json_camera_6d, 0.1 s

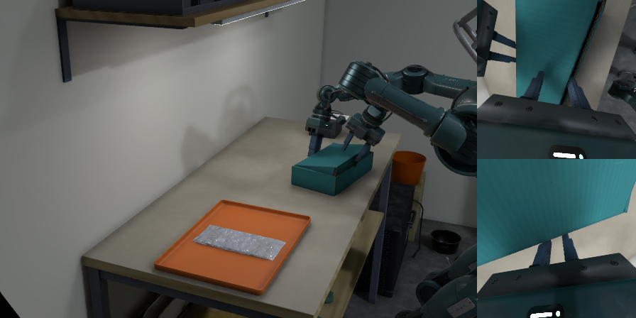R 257 -17 1940, -21 97 8, -53 -5 -84, 22. L 370 -21 1847, -35 76 55, 74 59 -34, 47. Base. Camera 738, 1 -93 -36
{"right": {"position": [0.257, -0.017, 1.940], "rotation": [0.819, 0.218, -0.531, -0.534, -0.050, -0.844], "gripper": 0.022}, "left": {"position": [0.370, -0.021, 1.847], "rotation": [0.577, -0.287, 0.765, 0.738, 0.585, -0.337], "gripper": 0.047}, "base": [0.000, 0.000, 0.000]}

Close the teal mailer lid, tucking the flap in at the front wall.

{"right": {"position": [0.259, -0.015, 1.937], "rotation": [0.824, 0.199, -0.530, -0.532, -0.047, -0.845], "gripper": 0.062}, "left": {"position": [0.367, -0.020, 1.848], "rotation": [0.570, -0.294, 0.767, 0.755, 0.556, -0.348], "gripper": 0.045}, "base": [0.000, 0.000, 0.000]}
